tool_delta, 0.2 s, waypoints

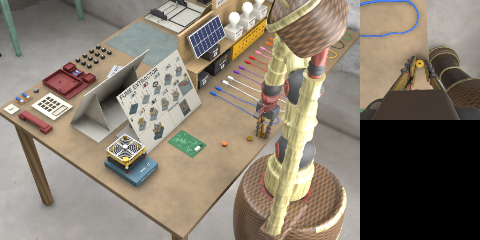R 380 1498 1433, 0 100 0, 75 0 -66, 22. Base. Camera 2323, 0 70 71, 100 0 0

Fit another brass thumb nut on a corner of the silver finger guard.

R486491461500500501489 B500499500
